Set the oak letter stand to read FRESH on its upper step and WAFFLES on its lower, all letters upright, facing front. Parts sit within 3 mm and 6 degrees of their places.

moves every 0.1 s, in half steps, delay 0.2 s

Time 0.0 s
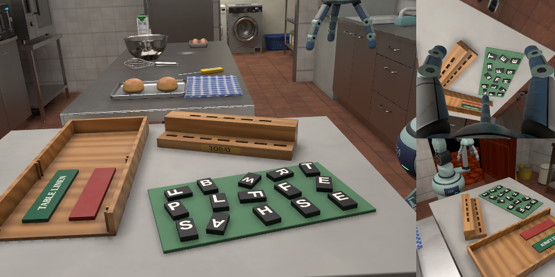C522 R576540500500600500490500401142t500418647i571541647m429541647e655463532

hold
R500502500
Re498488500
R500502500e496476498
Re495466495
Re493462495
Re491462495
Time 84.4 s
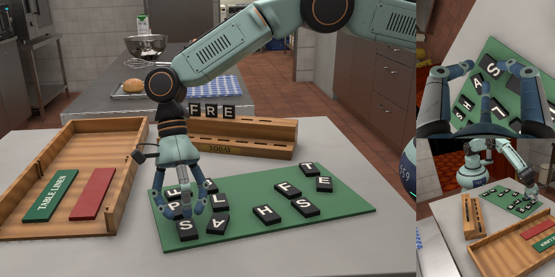C522 R482606421511587453480549585048t500468647i527516646m472516647e554515457

R499522508
R500522504
R500520500
R500516500
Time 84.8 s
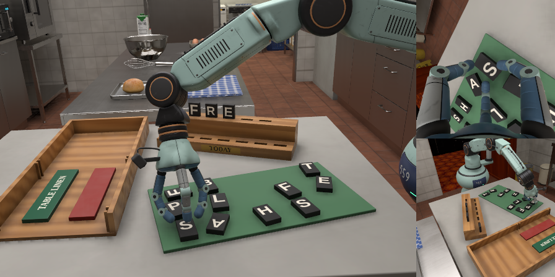C522 R482611422511587453480549585048t500468647i527516646m472516647e553518458

R500512500
R500508500
R500504500
Rm501500500
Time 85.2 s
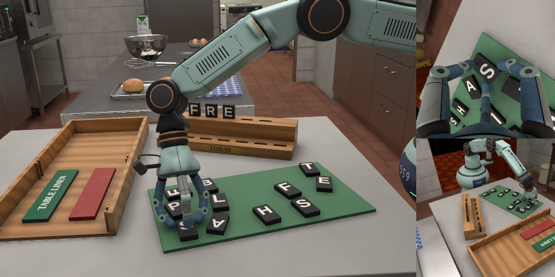C522 R482613422511587453480549585048t500468647i527516646m472516646e552519458

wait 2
R500502498t500505500i497498500m504498500
R500500498
R500498500i497498500
Rt500500499i499500500m501500500
Rt500499500
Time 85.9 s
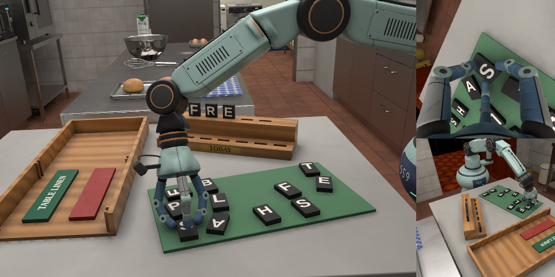C522 R482613422511587453480548585041t500472647i525514646m475514646e552519458

Rt500499500
R500498500
R500492498
R500480496502500500500
R501470492504500500500
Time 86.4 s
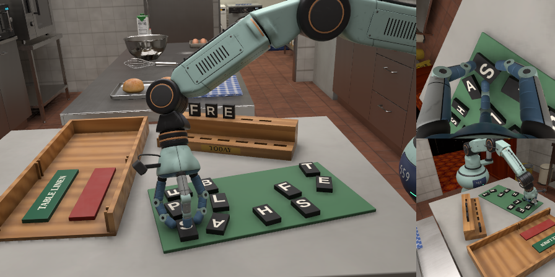C522 R482613422511587453480549585042t500472646i525514646m475514647e553519458

R504464484512500503500
R505464476522500505500
R505468474535500508500
R505472474545500510500
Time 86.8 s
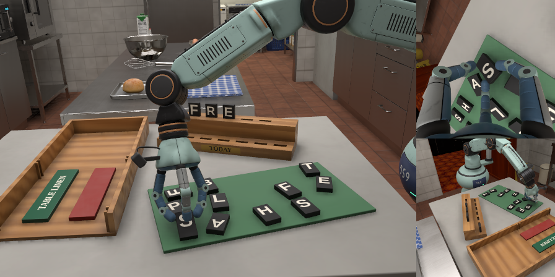C522 R482607421510589456480545587042t500472646i525514646m475514647e554514456

R505468478547500510500
R502466484541500511500
R501478492525500507500
R500492498
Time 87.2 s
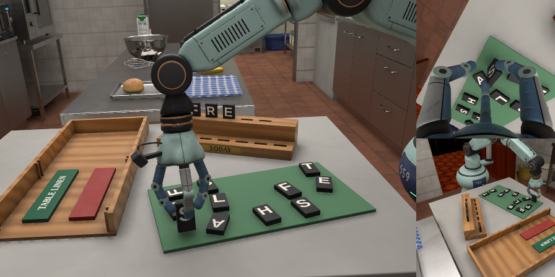C522 R483600416503599488478513597042t500472646i525514646m475514647e560505443

hold
hold
hold
hold
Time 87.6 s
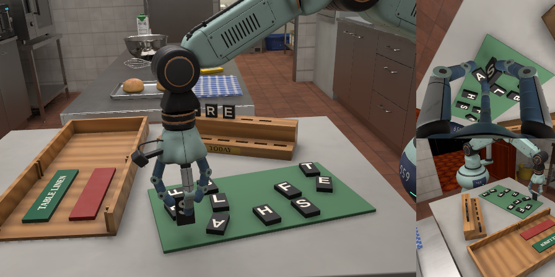C522 R483598416501600495478505597042t500472646i525514646m475514647e561505442

hold
hold
hold
R509496525500502500500t500501499i498499499m503499499
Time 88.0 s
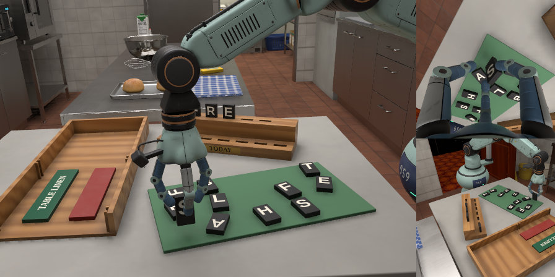C522 R483598416501600495478505597042t500472646i525514646m475514647e561505442

R520490553500504500500t500503499i495498498m505498498
R529482578500508500500t500504499i495497498m506497498
R534480597502510498500i495498499
R537478609502512498500
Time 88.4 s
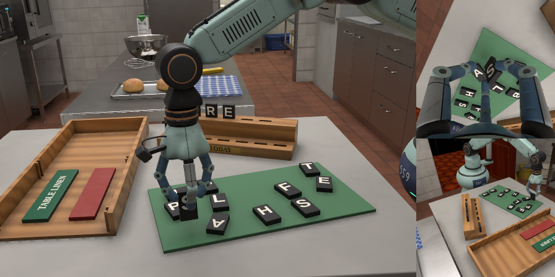C522 R485597421501600495479505598040t500473646i525514646m476514646e562501445

R538478614502514498500
R540476616502516498500
R540476618502518498500
R540476618502518498500
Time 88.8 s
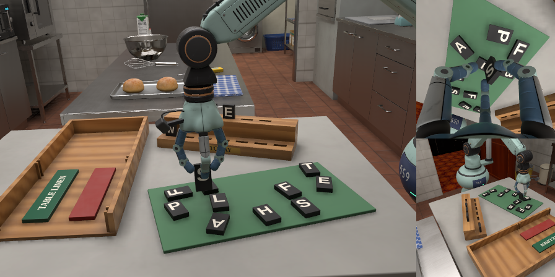C522 R493593444501600496488504599037t500476645i525512646m476512646e568488456

R538478618502518498500
R538478616502518498500
R538478614504518499500
R540476618504520499500
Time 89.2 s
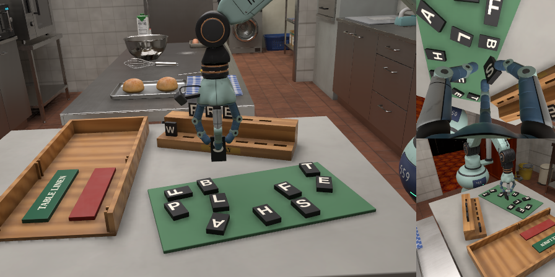C522 R502588470500600496502504600037t500476645i525512646m476512646e575479468

R540478618502520498500
R538478616502518498500
R538478618504516499500
R538478616504514500500
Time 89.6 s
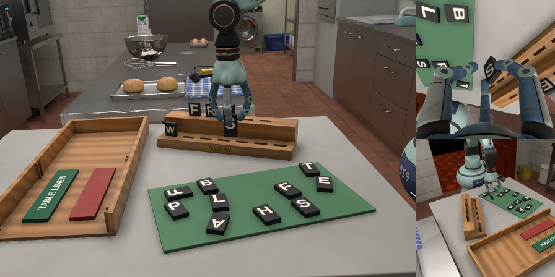C522 R511582498501600498518502598037t500476645i525512646m476512646e582473481

R538480614502514500500
R536486601502512498500
R530494586502510498500
R520506563502508500500
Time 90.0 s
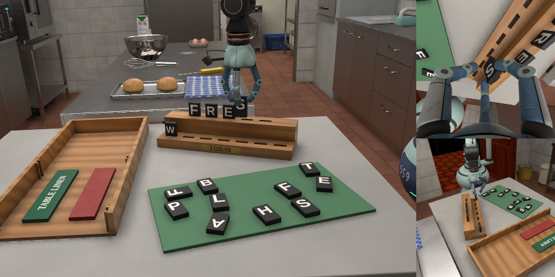C522 R520578523500600499529501596037t500476645i525512646m476512646e587472490

R513514542
R507514521
R503510506
R500506500
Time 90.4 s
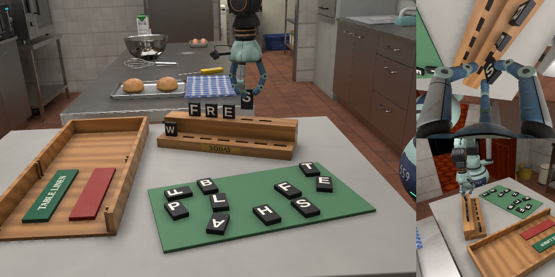C522 R524579536500600499533501594037t500476645i525512646m476512646e587474495

hold
hold
R500500500
hold
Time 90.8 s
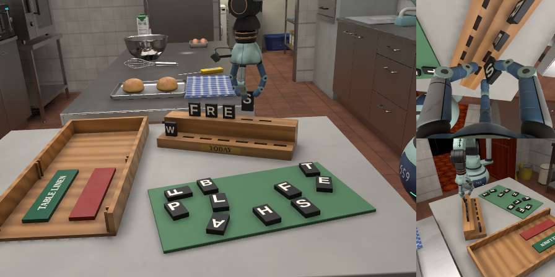C522 R524580536500600500533500594037t500476645i525512646m476512646e587474495

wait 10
R501514492501500508500
R503524488500498518500
R505522495494498519500
R506514503488498515500
R503510506
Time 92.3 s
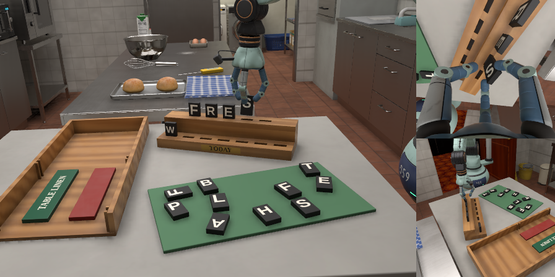C522 R524584534492600499532503595037t500476645i525512646m476512646e588473495

R501506504
R504506502
R506504503
R504504502502500498500
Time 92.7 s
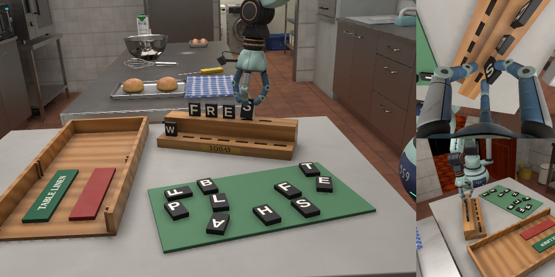C522 R525586535488599495531509595037t500476645i525512646m476512646e589473497

R502506498509502493500
R495508489518502486500
R490510483525502481500
R488512484524500483500
